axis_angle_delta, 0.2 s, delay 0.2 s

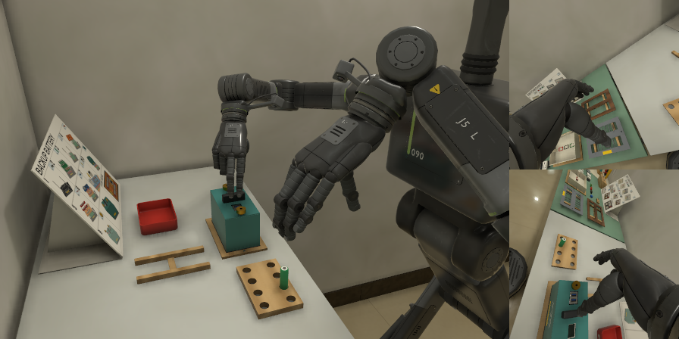R 419 -243 196, 0 0 -100, 51 86 0, 96, tips 15 -12 123, 24 105 124, 6 106 125, -10 40 67, -21 39 60. L 469 162 339, 0 0 -100, -100 0 0, 96, tips 15 12 123, 21 -106 124, 4 -106 125, -13 -107 122, -28 -104 102. Base. Camera 751 561 627, -38 -82 -42, -91 42 0

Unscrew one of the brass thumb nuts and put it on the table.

right position: -0.1 0.0 -0.7; gripper: 9.5; thumb: 0.0 0.5 0.1; index: 0.0 -0.9 0.1; middle: 0.0 -0.6 0.0; ring: 0.0 0.0 0.0; little: 0.0 0.0 0.0
left position: -0.3 0.8 0.0; rotation: -0.66 -0.75 -0.02 0.1
base: 0.0 0.0 0.0
